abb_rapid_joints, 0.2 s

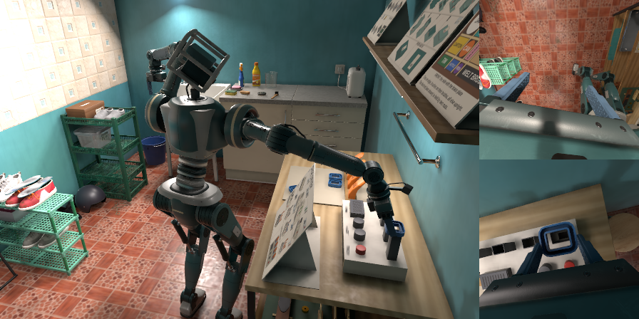R joints 73 135 -103 69 -70 47 6, -47 -822 186, 11 -40 -91, -97 -25 -1, 66. L joints 147 -10 110 101 35 78 106, 314 474 412, 0 0 -100, 0 -100 0, 110. Torso joints 393. Base. Camera -1076 -849 870, 78 46 -43, 49 -87 -3
T_ROB_R: MoveAbsJ [72.5,134.7,-103.2,68.8,-70.1,47.0,5.6], vmax, fine, tool0;
T_ROB_R: g_MoveTo 66.1;
T_ROB_L: MoveAbsJ [147.4,-10.5,109.9,101.3,34.8,78.3,105.7], vmax, fine, tool0;
T_ROB_L: g_MoveTo 110.0;
Set_torso [393.0];
Set_base [0.0,0.0,0.0];

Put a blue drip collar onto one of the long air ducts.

T_ROB_R: MoveAbsJ [73.1,133.9,-103.7,67.6,-70.2,46.7,4.6], vmax, fine, tool0;
T_ROB_R: g_MoveTo 56.1;
Set_base [0.2,0.1,0.0];
